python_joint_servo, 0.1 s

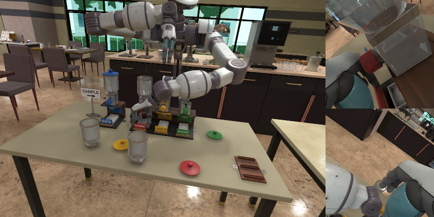R joints 116 36 -77 129 63 -98 85, 591 -3 1181, 2 0 -100, 100 5 2, 112, tips 21 -8 153, 29 124 155, 6 125 155. L joints 92 23 -92 87 90 -45 -34, 674 -131 811, 2 -2 -100, 0 100 -2, 43, tips 21 -15 153, 21 -101 155, 9 -56 78. Torso joints 482. Base. Camera 1546 116 1316, -91 -13 -41, -16 98 6
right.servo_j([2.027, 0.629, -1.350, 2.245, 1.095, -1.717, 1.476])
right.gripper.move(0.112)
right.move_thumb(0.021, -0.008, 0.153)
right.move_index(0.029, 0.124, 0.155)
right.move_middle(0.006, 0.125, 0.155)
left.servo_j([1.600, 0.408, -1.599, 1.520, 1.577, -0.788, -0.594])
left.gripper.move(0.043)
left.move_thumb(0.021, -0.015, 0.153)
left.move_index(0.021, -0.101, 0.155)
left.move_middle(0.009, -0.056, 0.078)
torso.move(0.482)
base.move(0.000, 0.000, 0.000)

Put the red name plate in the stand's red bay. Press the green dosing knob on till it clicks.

right.move_thumb(0.021, -0.008, 0.154)
left.gripper.move(0.044)
left.move_thumb(0.022, -0.015, 0.153)
left.move_index(0.022, -0.102, 0.155)
